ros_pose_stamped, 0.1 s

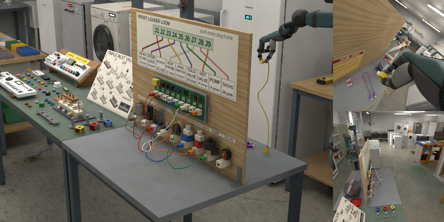R 181 511 475, -10 18 -98, 44 89 12, 5, tips 15 33 124, 16 60 126, 7 45 63. Base. Camera -2017 303 995, 90 27 -33, 28 -96 -1
pose: {position: {x: 0.1814, y: 0.5109, z: 0.4755}, orientation: {x: -0.224, y: -0.969, z: -0.075, w: 0.066}}
gripper: {position: 0.0047}
thumb: {thumb_x: 0.0153, thumb_y: 0.0326, thumb_z: 0.1241}
index: {index_x: 0.0162, index_y: 0.0598, index_z: 0.1255}
middle: {middle_x: 0.0065, middle_y: 0.0446, middle_z: 0.0631}
base: {forward: 0.0000, left: 0.0000, turn_left: 0.000}

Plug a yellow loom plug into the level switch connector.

pose: {position: {x: 0.1861, y: 0.5104, z: 0.4999}, orientation: {x: -0.304, y: -0.933, z: -0.137, w: 0.139}}
gripper: {position: 0.0000}
thumb: {thumb_x: 0.0172, thumb_y: 0.0483, thumb_z: 0.1191}
index: {index_x: 0.0185, index_y: 0.0441, index_z: 0.1196}
middle: {middle_x: 0.0065, middle_y: 0.0447, middle_z: 0.0631}
